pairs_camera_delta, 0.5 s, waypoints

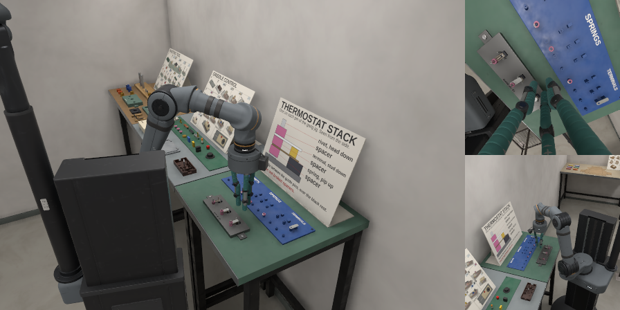R 37 156 1086, 0 88 47, 79 -29 53, 22. Base. Camera 713, -1 -88 -48

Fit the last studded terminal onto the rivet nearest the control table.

position x=+82 y=+21 z=-43 rotation rx=+0.3 ry=+36.5 rz=+19.2 | base forward=+0 left=+0 turn_left=+0.0
